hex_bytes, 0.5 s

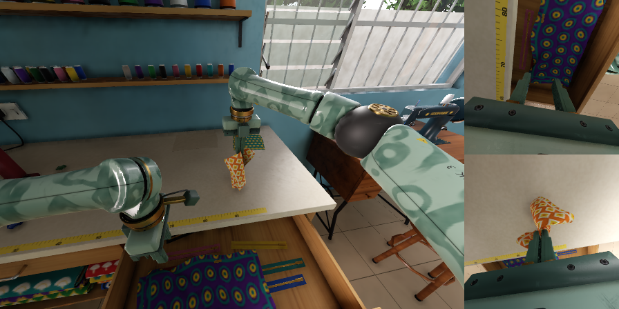R 26 297 445, -1 100 0, 98 1 18, 2. L -158 382 172, 1 100 0, 17 0 -98, 40. Base. Head -10 35. Camera 587, 0 57 82, 100 0 0

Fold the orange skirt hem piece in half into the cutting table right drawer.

81381A8EF91D7EE804F85800800800800800800A2C800800800800800
